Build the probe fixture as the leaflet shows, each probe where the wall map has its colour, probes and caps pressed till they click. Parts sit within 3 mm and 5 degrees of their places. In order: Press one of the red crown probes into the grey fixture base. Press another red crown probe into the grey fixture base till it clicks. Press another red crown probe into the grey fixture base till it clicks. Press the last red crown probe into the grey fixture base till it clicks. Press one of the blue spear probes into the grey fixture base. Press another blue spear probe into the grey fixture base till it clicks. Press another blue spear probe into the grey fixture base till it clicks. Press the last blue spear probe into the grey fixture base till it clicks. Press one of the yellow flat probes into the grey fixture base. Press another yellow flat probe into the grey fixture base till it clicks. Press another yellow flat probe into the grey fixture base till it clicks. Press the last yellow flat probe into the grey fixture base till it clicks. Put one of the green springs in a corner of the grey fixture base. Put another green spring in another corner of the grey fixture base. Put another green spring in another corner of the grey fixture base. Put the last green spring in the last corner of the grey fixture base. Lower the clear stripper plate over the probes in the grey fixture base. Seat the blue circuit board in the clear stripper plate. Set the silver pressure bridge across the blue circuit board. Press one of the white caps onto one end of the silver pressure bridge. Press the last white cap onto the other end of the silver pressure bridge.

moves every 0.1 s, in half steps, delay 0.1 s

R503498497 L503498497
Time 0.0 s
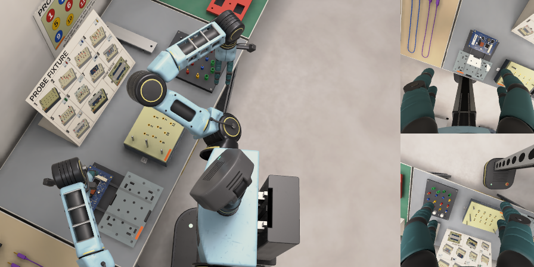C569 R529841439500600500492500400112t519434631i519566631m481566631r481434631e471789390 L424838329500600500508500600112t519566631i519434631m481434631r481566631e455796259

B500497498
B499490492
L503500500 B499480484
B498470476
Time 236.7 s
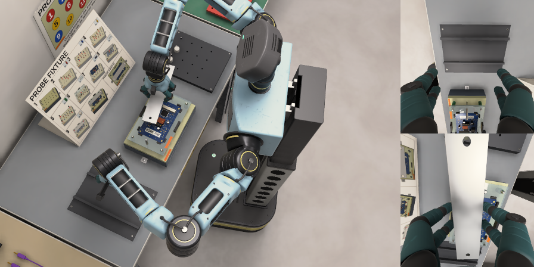C569 R473883430500600501595500470046t518470630i519531631m481532631r481470631e504803498 L441878347500600500410500544103t519560631i519440631m481440631r481560632e497816295

R506524410498524500500
R504532444498516500500
R503528473
R504518489
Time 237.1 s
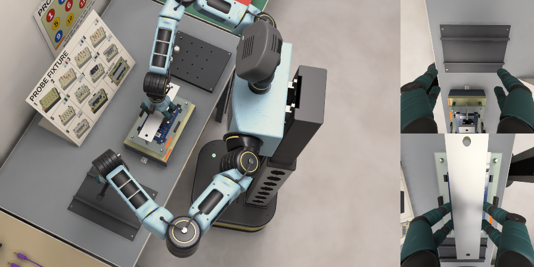C569 R474887416500600501590500457046t518470630i519531631m481532631r481470631e497804484 L441878347500600500410500544103t519560631i519440631m481440631r481560632e497816295

hold
hold
hold
R502498502
hold
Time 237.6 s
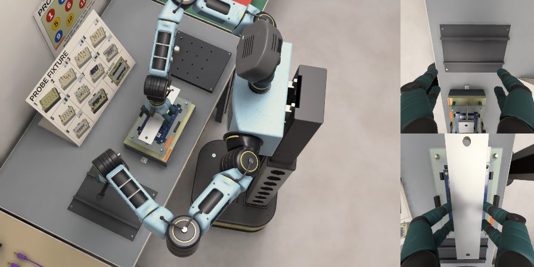C569 R474889415500600500590500456046t518470630i519531631m481532631r481470631e496805482 L441878347500600500410500544103t519560631i519440631m481440631r481560632e497816295

hold
hold
R500502500
R500506498
R500510500
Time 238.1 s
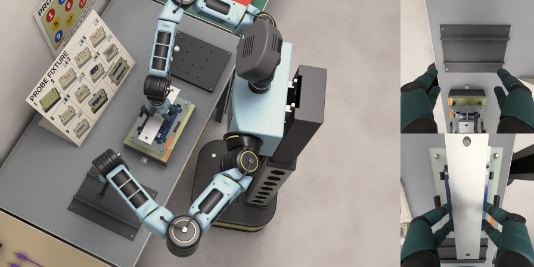C569 R474889415500600500590500456046t518470630i519531631m481532631r481470631e496806482 L441878347500600500410500544103t519560631i519440631m481440631r481560632e497816295

R500510502
R502510502
R502510502
hold
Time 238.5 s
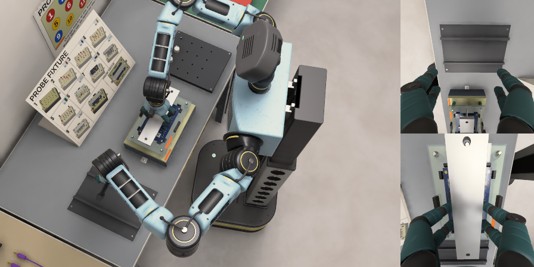C569 R473891415500600500590500456046t518470630i519531631m481532631r481470631e495807482 L441878347500600500410500544103t519560631i519440631m481440631r481560632e497816295

hold
Rt500517496i500469489
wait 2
R504504501
R504510501
R502514502
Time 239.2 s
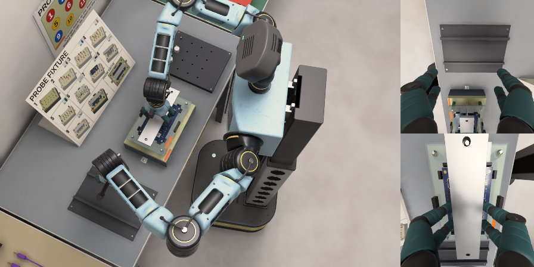C569 R473892414500600500590500456046t518469630i519531631m481531631r481470631e495807482 L441878347500600500410500544103t519560631i519440631m481440631r481560632e497816295

R502514502
R502512502
R502510502
R502506502
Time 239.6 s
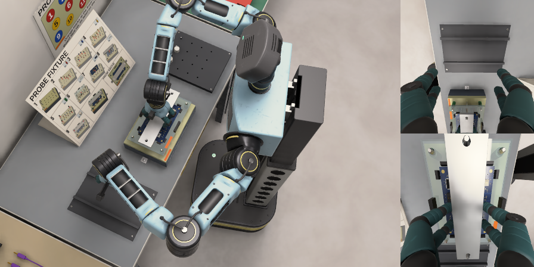C569 R474895414500600500590500456046t518469630i519531631m481531631r481470631e494809481 L441878347500600500410500544103t519560631i519440631m481440631r481560632e497816295

R503504504
hold
hold
hold
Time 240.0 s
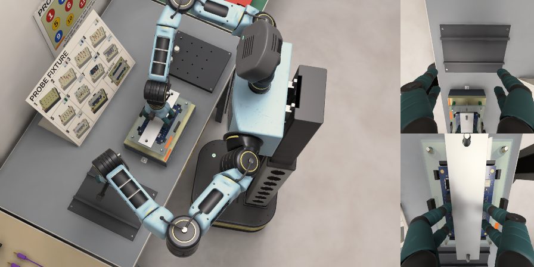C569 R473896415500600500590500456046t518469630i519531631m481531631r481470631e494809481 L441878347500600500410500544103t519560631i519440631m481440631r481560632e497816295

hold
R502500502t500513497i500476493m500476493r500521494
Rt500505500i500492499m500492499r500507499
R502498502t500499500i500501500m500501500r500499500
Rt500497500i500503500m500503500r500497500
Rt500495500i500505500m500505500r500496500
Rt500493500i500507500m500507500r500493500
Rt500495500
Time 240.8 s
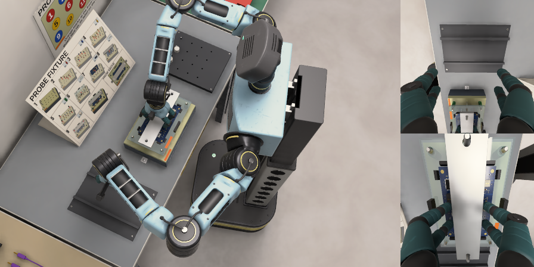C569 R473896415500600500590500456054t518465631i519535631m481535631r481466631e494809481 L441878347500600500410500544103t519560631i519440631m481440631r481560632e497816295

Ri500503500m500503500r500496500
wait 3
R502498502
R502496502
R504490501
R504482501
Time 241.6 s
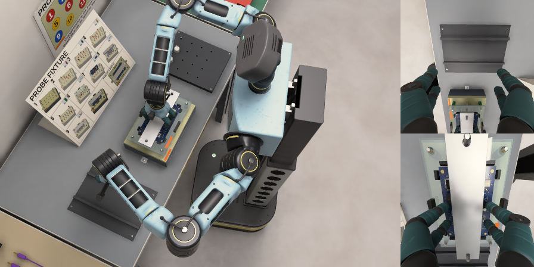C569 R473896415500600500590500456062t518461631i519539631m481539631r481461631e494809481 L441878347500600500410500544103t519560631i519440631m481440631r481560632e497816295

R502468502e507480503
R502456502
R502446502
R504446501
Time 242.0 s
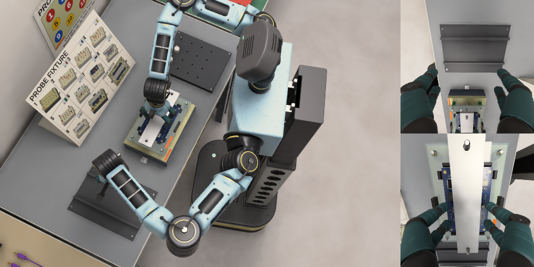C569 R473892415500600500590500456062t518461631i519539631m481539631r481461631e495806481 L441878347500600500410500544103t519560631i519440631m481440631r481560632e497815295

R502460502
hold
hold
hold
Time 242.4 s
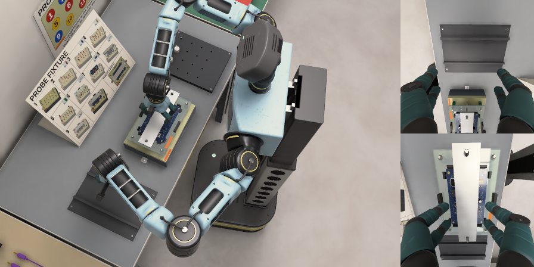C569 R474885414500600500590500456062t518461631i519539631m481539631r481461631e497803483 L441878347500600500410500544103t519560631i519440631m481440631r481560632e497815295

hold
R503486508t500512500i500488500m500488500r500512500
R505474517498500500500
R511476549494500503500t500512500i500488500m500488500r500512500
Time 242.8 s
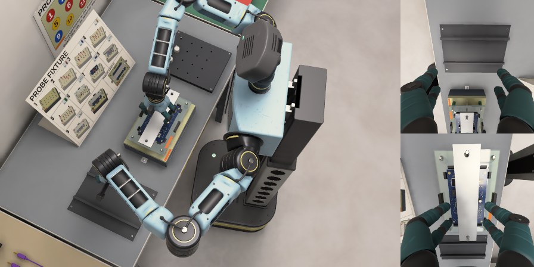C569 R473884415500600500590500456053t518466631i519535631m481535631r481465631e497803483 L441878347500600500410500544103t519560631i519440631m481440631r481560632e497815295

R516490582491500506500t500503500i500495499m500495499r500505499
R522506612489500506500t500513497i500479494m500479494r500521494
R525518630487500506500t500503500i500494499m500494499r500506499
R525528634487500506500t500514496i500479493m500479493r500521493
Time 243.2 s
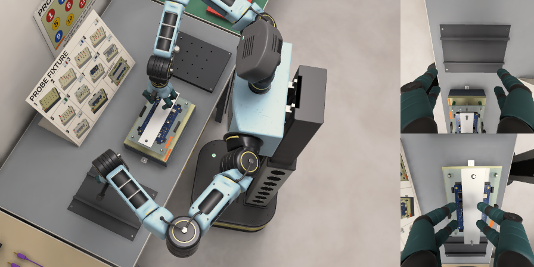C569 R476882428497600495590500456026t518478630i519520629m481520629r481480629e503802496 L441878347500600500410500544103t519560631i519440631m481440631r481560632e497815295

R525534634485500507500t500497502i500506503m500506503r500494503
R525538634487500506500e613544612
R527540633487500506500i500511504m500511504e625554602
R527542631487500506500e636576590
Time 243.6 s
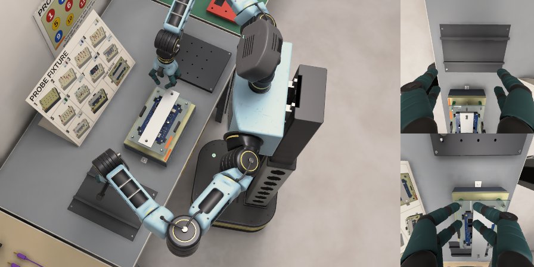C569 R479888451493599486590500456025t518478631i519520630m481520631r481481630e519808517 L441878348500600500410500544103t519560631i519440631m481440631r481560632e497816295

R527544629487500506500e641592573
R525550632489500506500
R525552632489500506500
R525556630489500506500
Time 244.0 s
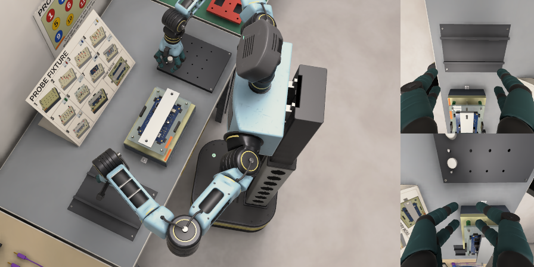C569 R483895472489597477590500457030t518477631i519523631m481523631r481477631e543821531 L441878348500600500410500544103t519560631i519440631m481440631r481560632e497816295

R524560624489500506500
R521560610491500506500
R518558592492502503500
R513552565496502503500
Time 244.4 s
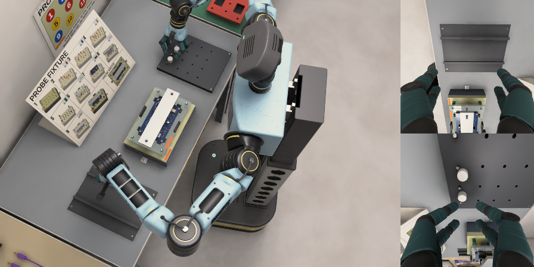C569 R486905491486594470590500457030t518477631i519523631m481523631r481477631e562830533 L441878348500600500410500544103t519560631i519440631m481440631r481560632e497816295

R509544539
R505528517
hold
hold
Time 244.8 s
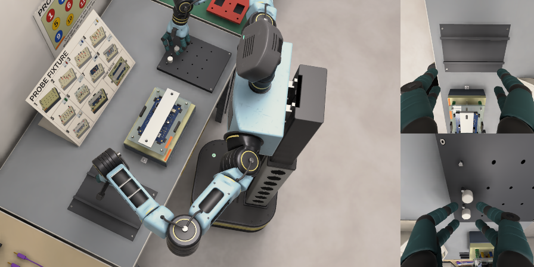C569 R487912498485594469590500456030t518477631i519523631m481523631r481477631e564831533 L441878348500600500410500544103t519560631i519440631m481440631r481560632e496816295

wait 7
R502498498
hold
hold
hold
R502508500
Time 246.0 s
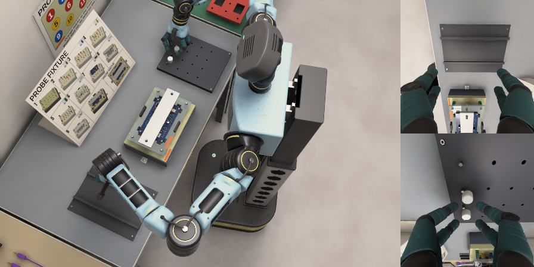C569 R487912498485594469590500456030t518477631i519523631m481523631r481477631e564831533 L441878348500600500410500544103t519560631i519440631m481440631r481560632e496816295

R504518499
R504524499
R504522499
R502514500
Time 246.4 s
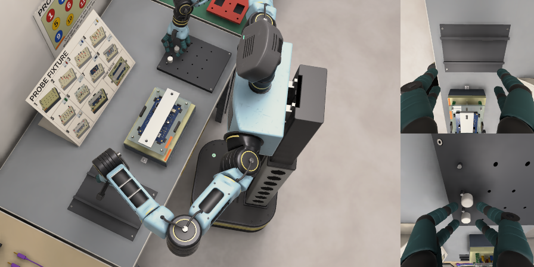C569 R488915498485594469590500456030t518477631i519523631m481523631r481477631e563831533 L441878348500600500410500544103t519560631i519440631m481440631r481560632e496816295

R502506498
hold
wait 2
R502500500t500507500i500494500m500494500r500506500
Rt500511500i500489500m500489500
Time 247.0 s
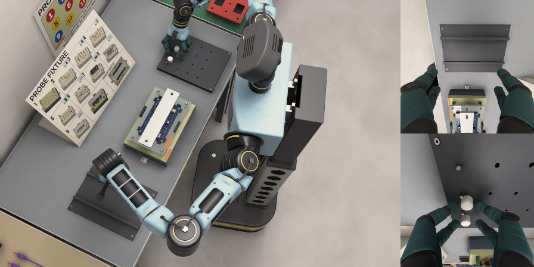C569 R488916498485594469590500456030t518477631i519523631m481523631r481477631e562831533 L441878348500600500410500544103t519560631i519440631m481440631r481560632e496816295

Rt500506500m500492500r500506500
Rt500506500i500495500m500494500r500506500
Rt500503499i500497499m500499499r500502499
Rt500514494i500482492m500484493r500517493
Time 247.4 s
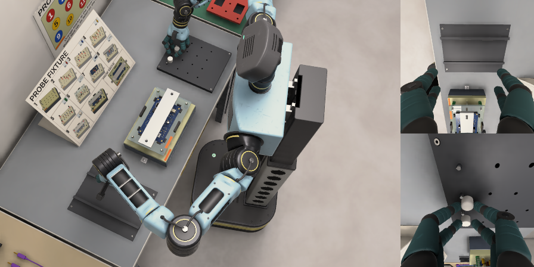C569 R488916498485594470590500456018t518483632i519518632m481515631r481483631e562831533 L441878348500600500410500544103t519560631i519440631m481440631r481560632e496816295

R502496500t500522489i500468483m500472484r500528484
R502484500t500522489i500466481m500472484r500528484
R501466496t500519491i500468483m500482490r500518490
R498446476500498500500t500518492i500470484m500484491r500516491
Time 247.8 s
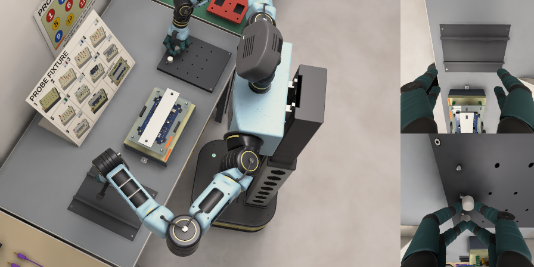C569 R488915498485594470590500456015t518486631i519517632m481505627r481494627e563831533 L441878348500600500410500544103t519560631i519440631m481440631r481560632e496816295

R491432451500496500500t501517492i500471485m500485491r500515492
R482428422500494500500m500486492r500514493
R476432399498492500500t500516493i500472486 L502500498
R474440385498492500500
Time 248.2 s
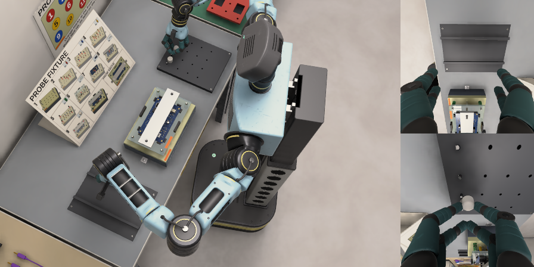C569 R486906492486594470591500458015t519486631i519517632m481505627r481494627e563830533 L441878348500600500410500544103t519560631i519440631m481440631r481560632e496816295

R475448379498492500500i500473486r500513492
R476452374500492500500i500473487m500487493r500513493
R476456372498490500500
R474460373498490500500
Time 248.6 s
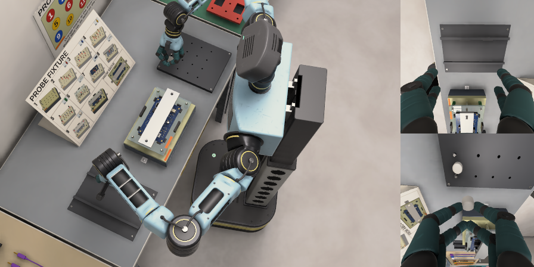C569 R481896472487594469592500462015t518486631i519517632m481505627r481494627e549826533 L441878348500600500410500544103t519560631i519440631m481440631r481560632e497816295

R473462371498490500500
R473464371498492500500t500515494
R473466369498492500500
R473468369498492500500
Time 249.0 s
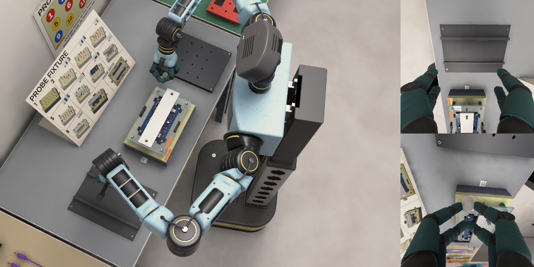C569 R476890451489594469594500467015t518486631i519517632m481505627r481494627e529821526 L441878348500600500410500544103t519560631i519440631m481440631r481560632e497816295

R471470369498490502500m500488493r500512493
R471472369498490502500
R473474369498490500500
R473476369496492501500e419486394
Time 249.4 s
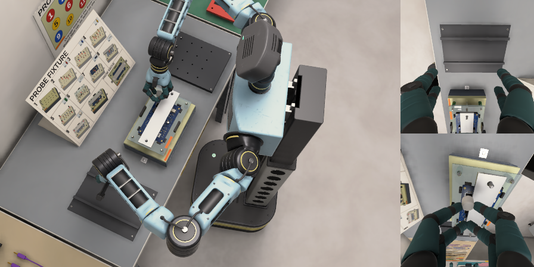C569 R471885429491594468596500472016t518486631i519517632m481505627r481494627e511817513 L441878347500600500410500544103t519560631i519440631m481440631r481560632e497816295

R473478369496492501500
R471482371498492502500
R472488373498492502500
R474498387498492502500
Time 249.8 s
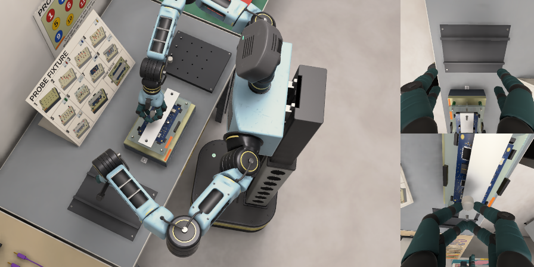C569 R466881407493594467597499477016t518486631i519517632m481505627r481494627e498815495 L441878347500600500410500544103t519560631i519440631m481440631r481560632e497816295

R479506402
R486518433496496503500
R491524463
R496520487
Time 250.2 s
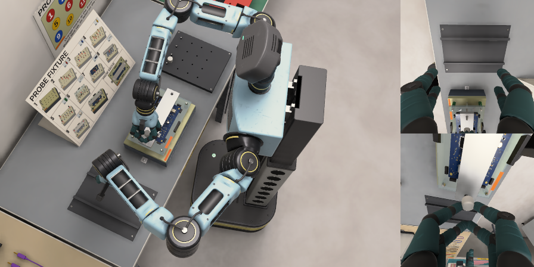C569 R463882389494594467598499481016t518486631i519517632m481505627r481494627e492817479 L441878347500600500410500544103t519560631i519440631m481440631r481560632e497816295

R499512496
hold
hold
hold
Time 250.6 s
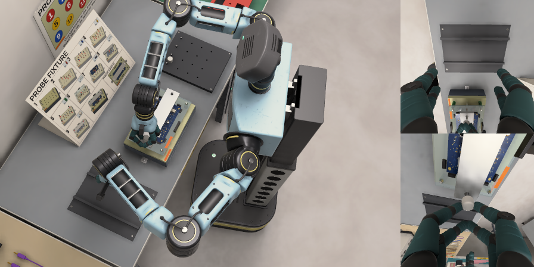C569 R462885387494594466598500481016t518486631i519517632m481505627r481494627e491819477 L441878347500600500410500544103t519560631i519440631m481440631r481560632e497816295

hold
Rt501514494i500474487m500488494r500512494
hold
hold
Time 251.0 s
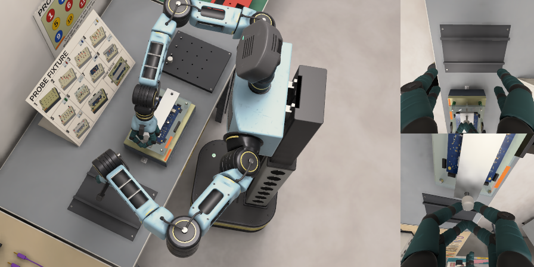C569 R462885387493594466598500481016t518486631i519517632m481505627r481494627e491819477 L441878347500600500410500544103t519560631i519440631m481440631r481560632e497816295

hold
Rt500515494i500473486m500487493r500513493
R503500506
hold
hold
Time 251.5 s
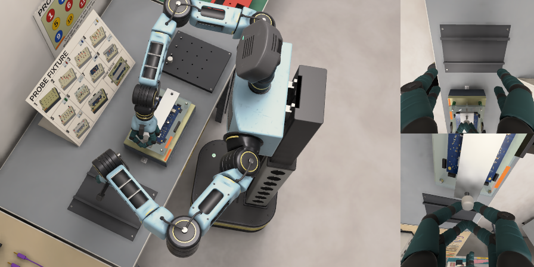C569 R462885387493594466598500481015t519485631i519517631m481505627r481494627e491819477 L441878347500600500410500544103t519560631i519440631m481440631r481560632e497816295

hold
R502498502
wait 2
R502502500
R502506500
